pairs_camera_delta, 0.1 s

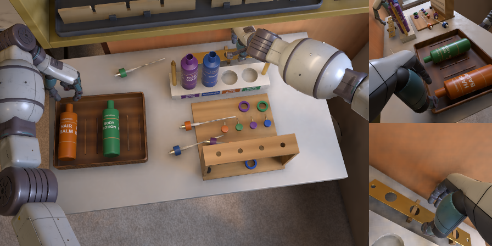R 198 -271 1303, 0 29 96, -14 -95 29, 53, tips 21 21 153, 30 95 155, 6 95 155. L -401 -89 1213, -14 59 79, -98 2 -19, 21, tips 21 -29 153, 22 -87 155, 9 -54 92. Base. Camera 1195, 0 -34 -94

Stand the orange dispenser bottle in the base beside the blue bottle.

R: position x=+0 y=+6 z=+18 rotation rx=+0.1 ry=-0.1 rz=+0.0 grip=+1 thumb thumb_x=+0 thumb_y=+0 thumb_z=+0 index index_x=+0 index_y=+1 index_z=+0 middle middle_x=+0 middle_y=-1 middle_z=+0 | L: position x=+0 y=+0 z=+0 grip=-1 thumb thumb_x=+0 thumb_y=+1 thumb_z=+0 index index_x=+0 index_y=+1 index_z=+0 middle middle_x=+0 middle_y=+0 middle_z=+0 | base forward=+0 left=+0 turn_left=+0.0
